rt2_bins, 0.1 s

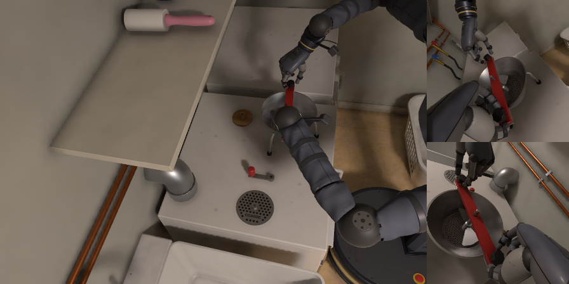R 484 -288 1018, -1 -1 -100, 87 49 -1, 18, tips 16 25 124, 15 71 125, 6 45 63, -10 43 56, -22 42 51. L 512 -66 1019, 0 1 -100, 0 100 1, 19, tips 16 -23 124, 15 -69 125, 7 -45 64, -10 -42 57, -22 -41 51. Base. Camera 591 599 1915, 15 -57 -81, -99 -7 -13

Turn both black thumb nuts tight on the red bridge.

0 128 128 128 128 128 161 201 128 127 128 128 128 128 128 127 131 128 127 129 128 128 129 128 128 128 129 128 161 203 128 128 128 128 128 128 128 128 129 128 128 130 128 128 130 128 128 128
